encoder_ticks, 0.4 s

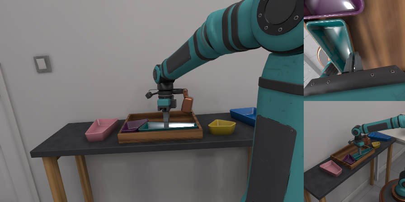R joints -21 -10 118 5 78 125, 480 181 40, -13 3 -99, 96 -26 -13, 4. Camera -272 198 348, 97 5 -25, 3 -100 -9
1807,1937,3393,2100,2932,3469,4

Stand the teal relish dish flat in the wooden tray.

1807,1938,3392,2100,2932,3470,20
